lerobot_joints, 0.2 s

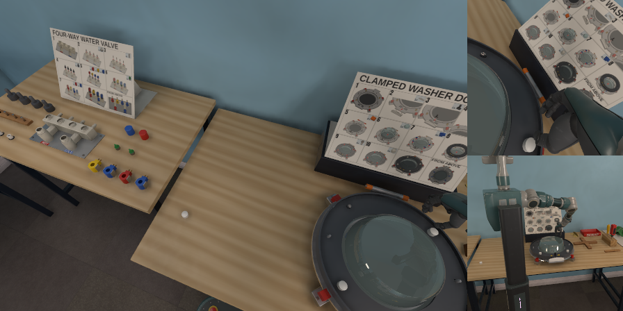R joints 29 77 -66 61 143 -29 -73, 444 -564 927, 0 0 -100, 96 27 0, 32, tips 15 23 124, 23 70 126, 7 70 125, -10 40 66, -21 39 59. Torso joints 898. Base. Camera 124 1 1608, 57 8 -82, 13 -99 -1
{"j1.pos": 28.6, "j2.pos": 76.7, "j3.pos": -65.6, "j4.pos": 61.3, "j5.pos": 143.2, "j6.pos": -29.3, "j7.pos": -72.8, "grip.pos": 33, "thumb_x.pos": 15.4, "thumb_y.pos": 23.2, "thumb_z.pos": 124.3, "index_x.pos": 23.4, "index_y.pos": 70.0, "index_z.pos": 125.8, "middle_x.pos": 6.6, "middle_y.pos": 70.3, "middle_z.pos": 125.3, "ring_x.pos": -9.6, "ring_y.pos": 40.5, "ring_z.pos": 66.2, "little_x.pos": -21.3, "little_y.pos": 39.3, "little_z.pos": 59.3, "t1.pos": 897.8, "forward.pos": 0.0, "left.pos": 0.0, "turn_left.pos": 0.0}

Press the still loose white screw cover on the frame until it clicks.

{"j1.pos": 27.9, "j2.pos": 75.2, "j3.pos": -64.3, "j4.pos": 58.3, "j5.pos": 144.5, "j6.pos": -32.0, "j7.pos": -76.7, "grip.pos": 33, "thumb_x.pos": 15.8, "thumb_y.pos": 23.5, "thumb_z.pos": 124.7, "index_x.pos": 23.4, "index_y.pos": 70.0, "index_z.pos": 125.8, "middle_x.pos": 6.7, "middle_y.pos": 70.3, "middle_z.pos": 125.3, "ring_x.pos": -9.7, "ring_y.pos": 40.4, "ring_z.pos": 65.4, "little_x.pos": -20.9, "little_y.pos": 39.6, "little_z.pos": 58.5, "t1.pos": 897.8, "forward.pos": 0.0, "left.pos": 0.0, "turn_left.pos": 0.0}
